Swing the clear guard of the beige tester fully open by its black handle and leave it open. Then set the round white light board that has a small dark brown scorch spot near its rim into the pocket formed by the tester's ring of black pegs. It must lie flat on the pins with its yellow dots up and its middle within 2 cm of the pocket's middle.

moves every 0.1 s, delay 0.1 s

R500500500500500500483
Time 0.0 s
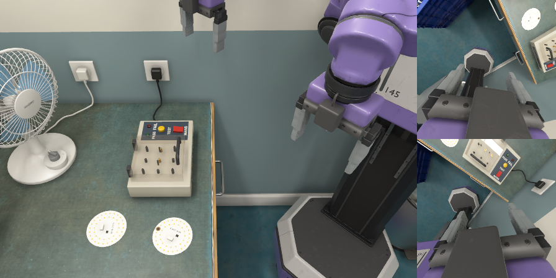C547 R496604427500600500428500570094e578535414 L550606342500600500428500570094e633542343

R497508496500496500500
R492520490500491500482
R486538482500483500500
R480553475500476500482e472510491
R476563469500472500500
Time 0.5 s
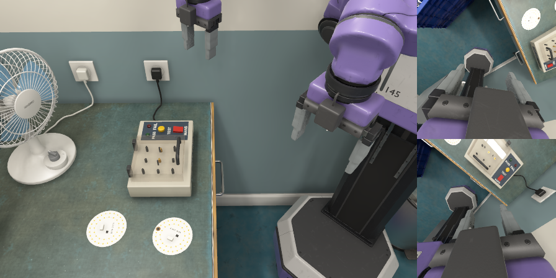C547 R494612424500600500420500561045e575536413 L550606342500600500428500570094e633542343

R474567467500470500483
R474568466500469501500
R475569467499469501500e457525489
R477570469499471501500e457530488
R479571473499475501500e458534488
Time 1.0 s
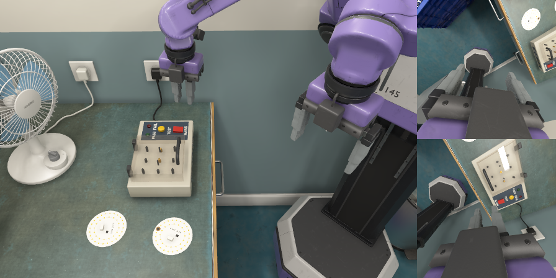C547 R483640410501600500402501521024e559543409 L550606342500600500428500570094e633542343

R484566479500481501500
R489557486500487501500
R495540493
R498522497
R500508499499499501500
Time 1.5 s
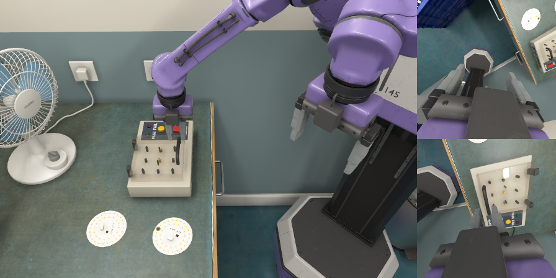C547 R478664403501600501400501499024e544557404 L550606342500600500428500570094e633542343

hold
hold
hold
R499510500
R499520501
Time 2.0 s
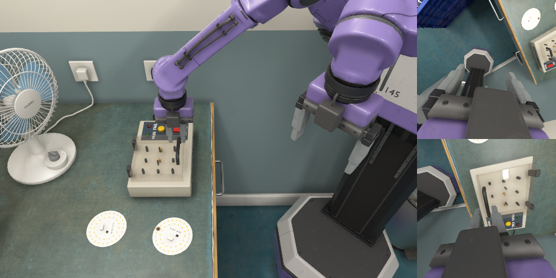C547 R478665403500600500400500499024e543557405 L550606342500600500428500570094e633542343

R500528501
R500527501
R500521500
R500513500e496509495
Re499505496
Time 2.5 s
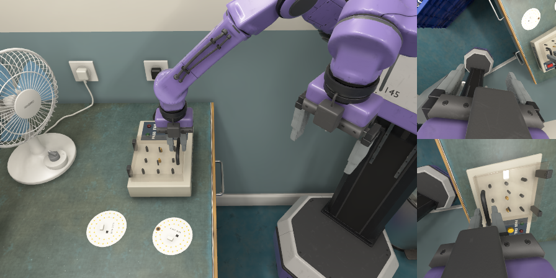C547 R478675403500600500400500499024e539562404 L550606342500600500428500570094e633542343

R500502500
hold
R500500500500500500485
hold
R500500500
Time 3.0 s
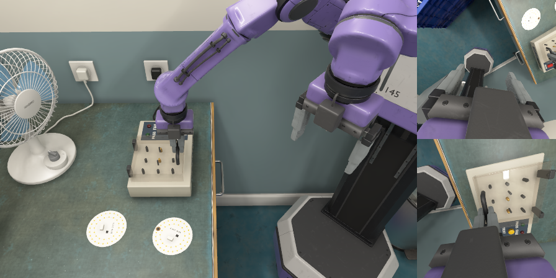C547 R478676403500600500400500499010e539563403 L550606342500600500428500570094e633542343

hold
R500499500
R499495500
R497490500500500501500
R494480500500500502500
R489472500500500503500
R483464500500500503500
R476460500500500503500
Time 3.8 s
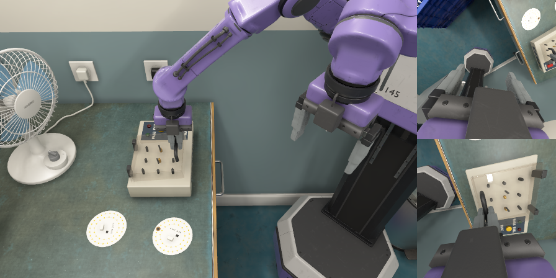C547 R476669403499600500400499499010e541559404 L550606342500600500428500570094e633542343

R467459500500500504500
R460460500500500505500
R453465500500500505500e488506508
R449471500500499505500e482513509
R446479501499499505500e475521510
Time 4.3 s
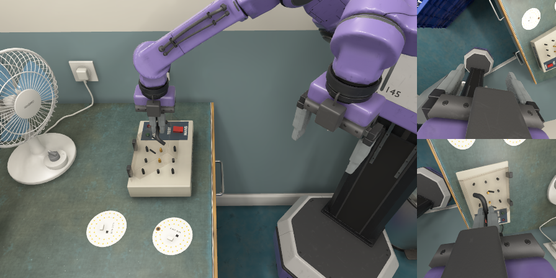C547 R464654403495600501400495499010e540558407 L550606342500600500428500570094e633542343

R445486501499499505500e471526514
R447493501
R452499501500499504500
R459503500
R466505500499499504500
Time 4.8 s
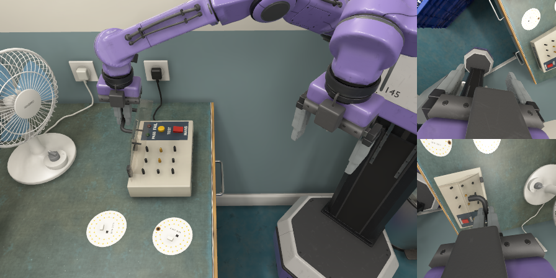C547 R443648403490600500401490499010e528569412 L550606342500600500428500570094e633542343

R473506500
R479506500
R486504500500499502500
R490503500500500502507
hold
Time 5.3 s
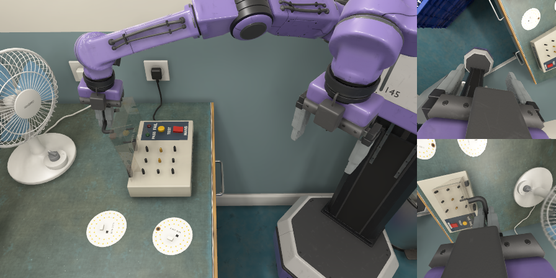C547 R432650402487599500401487499010e521582417 L550606342500600500428500570094e633542343

hold
hold
R500499500
R501494500
R502488500
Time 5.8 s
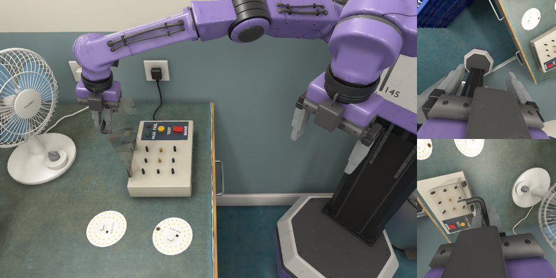C547 R431650402486599500401486499017e520583418 L550606342500600500428500570094e633542343

R503480500
R504478500
R503483500
R502491500
hold
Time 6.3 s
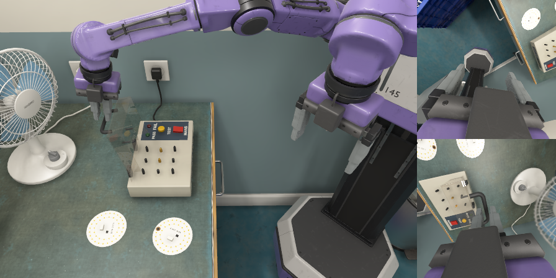C547 R432643402486599500401486499017e522578418 L550606342500600500428500570094e633542343

hold
hold
hold
R508488495
R517479489499502499500
R533475476498505498500
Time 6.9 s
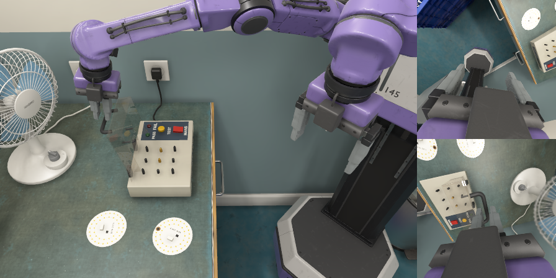C547 R432642402486599500401486499017e522578417 L550606342500600500428500570094e633542343

R546482464498508497500e536462471
R554496454497510497500e540467465
R553512450497511497500e537480464
R544531450497511497500
R535546451497511496515
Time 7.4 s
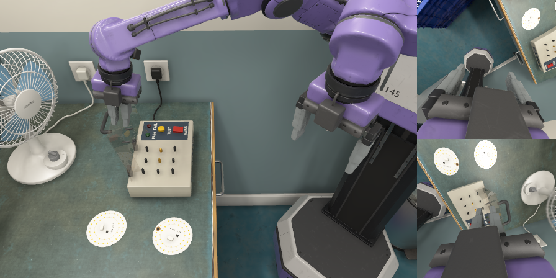C547 R450637388488599498401488510017e536563407 L550606342500600500428500570094e633542343

R529556452497511496500
R526559453496511496500
R526559453496511497500
R526558453496510497500e504533477
R527557452496510497500
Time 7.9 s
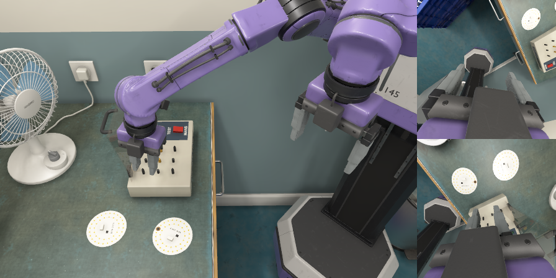C547 R463659369493600495404494526032e540571396 L550606342500600500428500570094e633542343

R525558454496510497500
R522561459497509498500
R518563467497508498500
R511558479
R505548490
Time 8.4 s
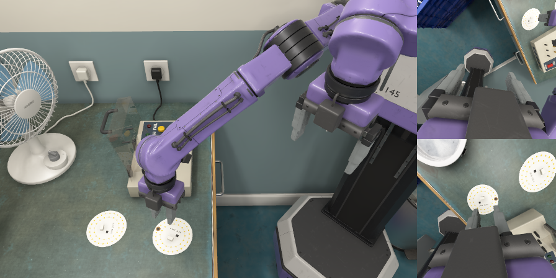C547 R473684351496600492408499539032e541588388 L550606342500600500428500570094e633542343

R501530497
hold
R500504500
hold
hold
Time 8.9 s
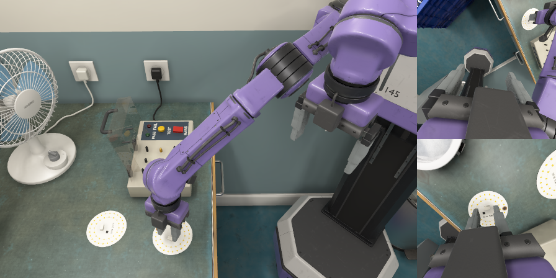C547 R475696348496599490409500541032e539597388 L550606342500600500428500570094e633542343

hold
R499505500
R499511501
R500516501
R500516500
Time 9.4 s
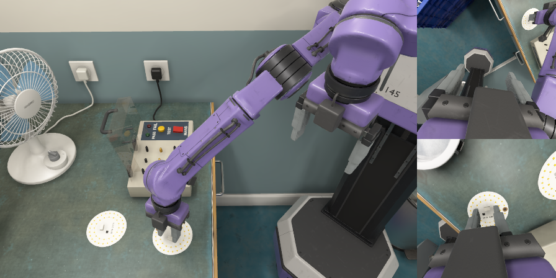C547 R475699348496599491409500541032e539599389 L550606342500600500428500570094e633542343

R500513500
R500509500
R500505500
R500503500
hold
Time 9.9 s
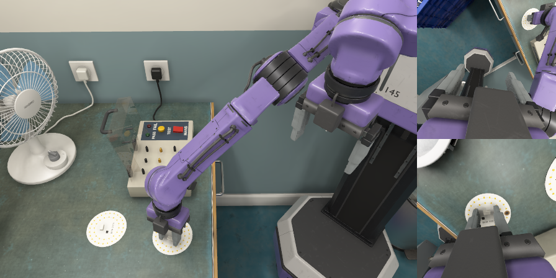C547 R475703348496599490409500541032e538603390 L550606342500600500428500570094e633542343

hold
hold
R500500500500501500468
hold
hold
hold
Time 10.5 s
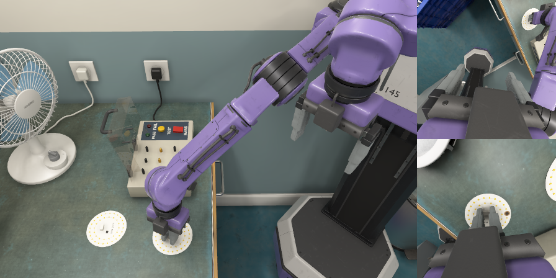C547 R474703348496599490409500542015e538604390 L550606342500600500428500570094e633542343

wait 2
R500486501e505488495
R500471504500502500500
R498452513500508500500
R498443523500515500500
R496442535501522500500
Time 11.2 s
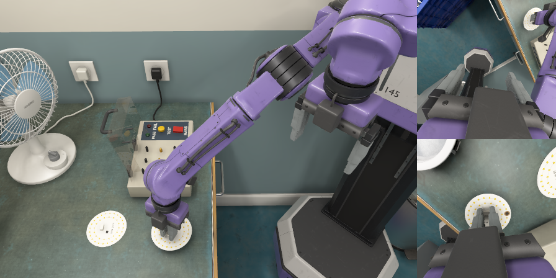C547 R474696349495599490410500544015e540597388 L550606342500600500428500570094e633542343

R495448544501526500500
R494464554501530499500e510462506
R492479562500532499500
R491492568500533499500
R489497570500532500500
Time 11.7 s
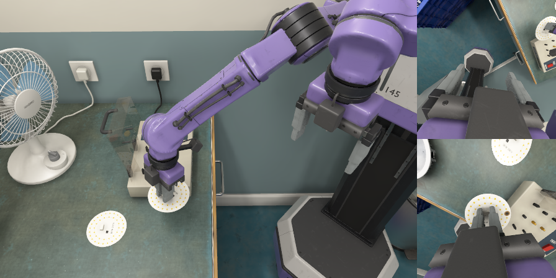C547 R471677367492599493433500574015e544577390 L550606342500600500428500570094e633542343

R483502569501528500500
R478504566501524500500e479503518
R476506556501518500500e478508518
R479506544500513500500e481509515 L500500500
R486504527500508500500
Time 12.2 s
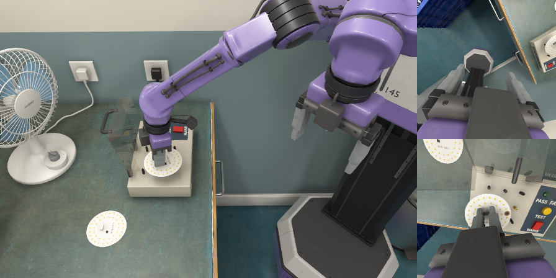C547 R462678397490599497468500595015e536575398 L550606342500600500428500570094e633542343

hold
hold
hold
hold
hold
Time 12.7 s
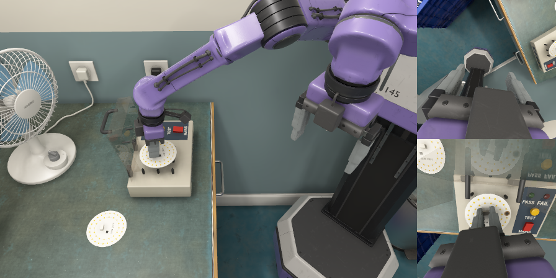C547 R460679402490599497473500596015e534576399 L550606342500600500428500570094e633542343

R501504500
R501508500
R501512500
R501512499
R501511500
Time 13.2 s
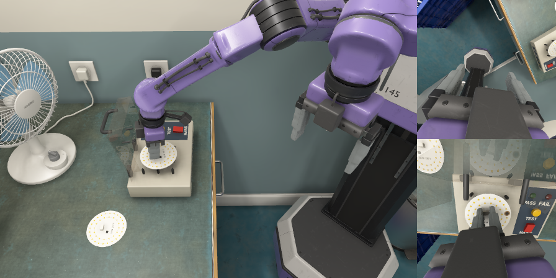C547 R460681402490599497473500596015e534577399 L550606342500600500428500570094e633542343

R500509500
R500506500
R500504500
hold
hold
